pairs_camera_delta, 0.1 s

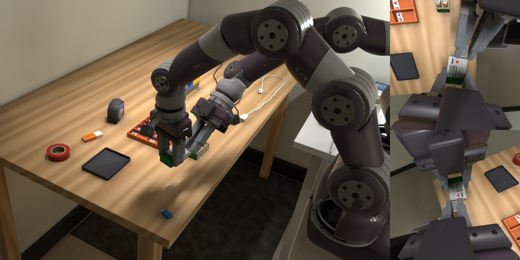R -10 42 1044, -56 82 -11, -74 -43 52, 14. L -59 63 1012, -2 80 61, 73 43 -53, 39. Camera 731, 11 -83 -55

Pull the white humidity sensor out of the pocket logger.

R: position x=+2 y=-1 z=+2 rotation rx=+0.0 ry=-0.1 rz=+0.0 grip=-6 | L: position x=+0 y=+0 z=+0 grip=-10
